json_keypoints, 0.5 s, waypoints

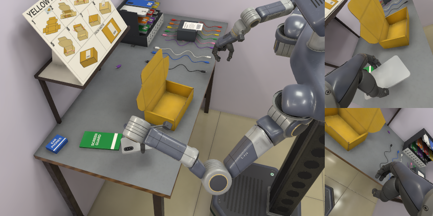R 339 -270 143, -14 0 -99, 99 0 -14, 30, tips 15 24 124, 24 70 125, 6 70 125, -10 40 66, -21 39 60. L 563 291 114, 0 0 -100, -47 89 0, 68, tips 15 -3 124, 24 -85 126, 6 -86 125, -10 -41 57, -22 -41 52. Base. Camera 273 907 1005, 21 -65 -73, -96 -29 -2
{"right": {"points": [355.4, -270.3, 261.7, 313.8, -270.0, 146.4, 363.5, -270.0, 139.3], "thumb": [14.9, 24.5, 124.1], "index": [23.8, 69.6, 124.9], "middle": [6.1, 69.5, 124.7], "ring": [-9.9, 40.0, 65.8], "little": [-21.4, 38.8, 59.8]}, "left": {"points": [563.1, 290.9, 234.3, 543.0, 330.4, 114.4, 583.9, 252.5, 114.2], "thumb": [15.1, -2.5, 124.5], "index": [24.1, -85.4, 125.7], "middle": [6.0, -85.5, 125.3], "ring": [-10.1, -41.5, 56.9], "little": [-21.7, -41.4, 51.7]}, "base": [0.0, 0.0, 0.000]}

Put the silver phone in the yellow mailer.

{"right": {"points": [355.4, -270.9, 261.6, 313.8, -270.6, 146.2, 363.6, -270.6, 139.2], "thumb": [15.0, 24.3, 124.1], "middle": [6.0, 68.7, 124.7], "ring": [-10.0, 40.3, 65.3], "little": [-20.7, 38.8, 59.6]}, "left": {"points": [546.4, 181.1, 247.6, 514.0, 197.3, 127.5, 579.0, 163.5, 127.7], "thumb": [16.0, -21.8, 124.3], "index": [23.5, -76.4, 125.5], "middle": [6.5, -75.4, 123.9], "ring": [-10.4, -41.8, 56.6], "little": [-21.7, -42.4, 50.7]}}
